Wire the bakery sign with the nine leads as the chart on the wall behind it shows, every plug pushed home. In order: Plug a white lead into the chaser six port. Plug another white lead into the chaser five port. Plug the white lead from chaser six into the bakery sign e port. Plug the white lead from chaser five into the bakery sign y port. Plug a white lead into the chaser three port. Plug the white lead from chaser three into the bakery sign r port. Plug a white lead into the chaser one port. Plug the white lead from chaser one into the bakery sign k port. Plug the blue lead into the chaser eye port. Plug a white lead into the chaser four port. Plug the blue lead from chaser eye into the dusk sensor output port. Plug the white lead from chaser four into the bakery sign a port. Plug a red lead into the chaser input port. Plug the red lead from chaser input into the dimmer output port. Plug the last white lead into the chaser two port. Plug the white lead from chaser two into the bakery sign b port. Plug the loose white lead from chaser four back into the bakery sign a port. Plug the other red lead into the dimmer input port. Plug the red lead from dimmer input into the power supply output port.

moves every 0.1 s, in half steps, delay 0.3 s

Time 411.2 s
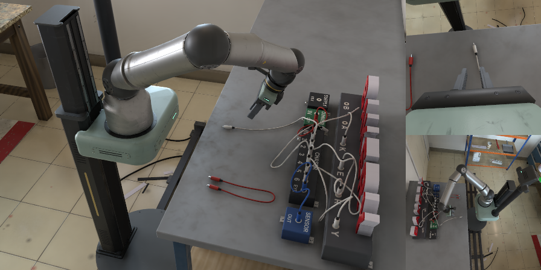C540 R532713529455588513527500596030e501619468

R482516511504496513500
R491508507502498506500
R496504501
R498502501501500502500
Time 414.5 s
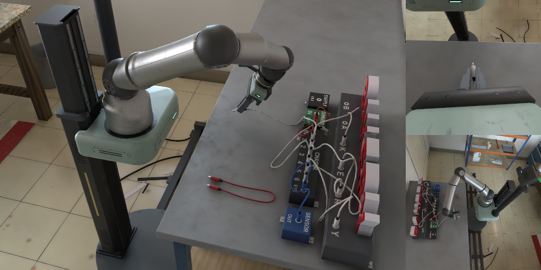C540 R523716539449586508516500599010e505620472

R557466519493508467500
R557468517493508467500
R557468517493508467500
R556468515491506467500e483466536
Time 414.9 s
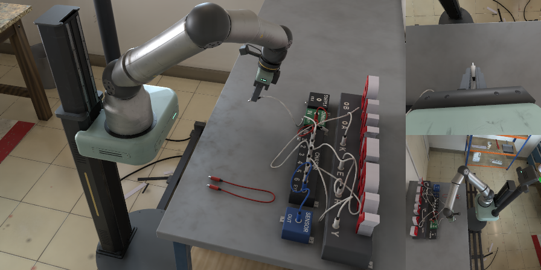C540 R537707544476597506523500597010e500610478

R556468515491506467500e486470537
R558470513491506467500e484472540
R555470511489506470500e487474543
R551472510490506472500e489478541
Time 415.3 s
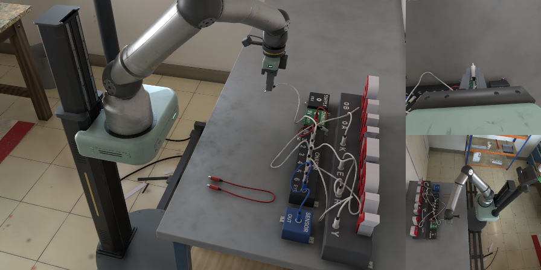C540 R549700547500600500528500596010e496601486

R538478508493506477500
R524486505496504485500
R516492504
R507496502499500496500
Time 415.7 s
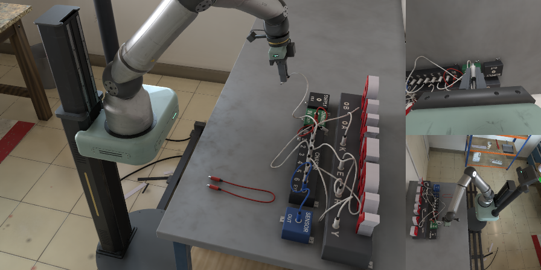C540 R561694550522597492533500594010e493596495

R502498499
hold
hold
hold
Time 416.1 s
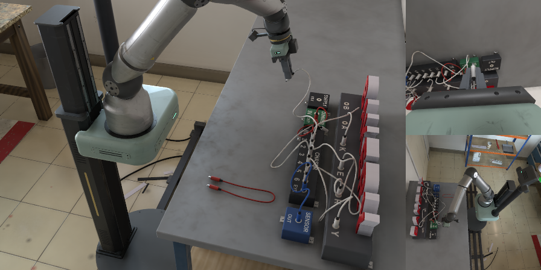C540 R564692550527596490534500594010e492594498

R516486499496502493500
R537470500494504485500
R556450500491506477500
R573436500488506472500e500492529
R584434501487506468500e509500531
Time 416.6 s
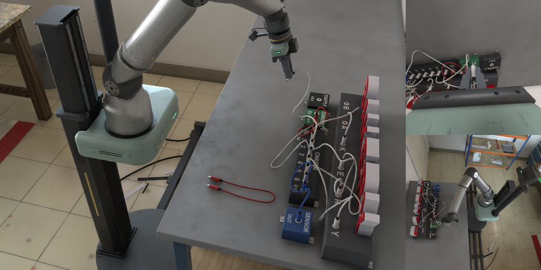C540 R565691550529595489535500594010e492594499

R593442498487508468500e518508532
R599458497487508470500e532522532
R603480495488506474500e546534530
R598512493490504480500e555546526
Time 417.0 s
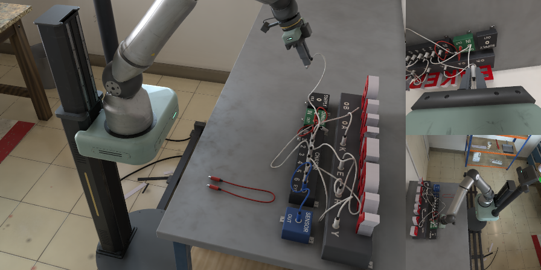C540 R580679550546586480539500592010e492593505

R588536494491502484500e557552523
R565552496495502489500e549550517
R541558497498500492500
R522562498499500496500
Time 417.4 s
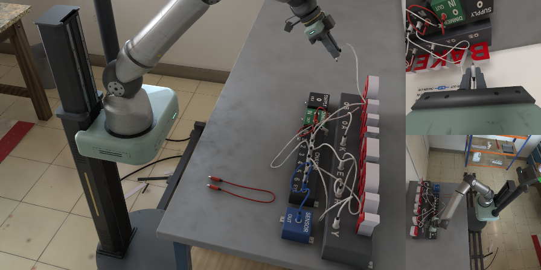C540 R602674549560575471544501590010e502600512

R512566497
R506568498
R499568498
R500568500
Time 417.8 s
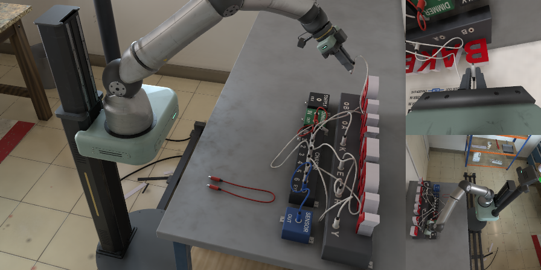C540 R613686548564570468545501589010e511609515

R502566499e521534502
R501556498e520532498
R499542498
R500526500
